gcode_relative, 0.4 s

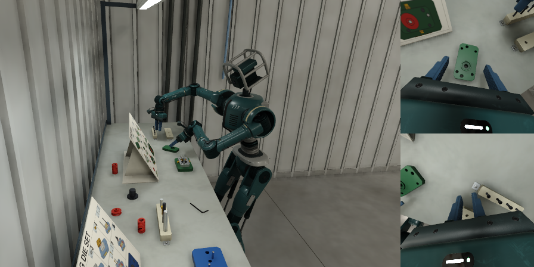R 454 -431 89, 7 5 -100, 51 -86 0, 22. L 397 -221 57, 51 -49 -70, -71 -71 -2, 82. Base. Camera 968 1523 817, -37 -86 -35, -92 38 6

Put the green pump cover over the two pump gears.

T1 G91 G1 X4.4 Y-49.6 Z-1.1 A-2.2 B3.2 C4.1 S21.9
T2 G91 G1 X0.3 Y-1.4 Z-0.8
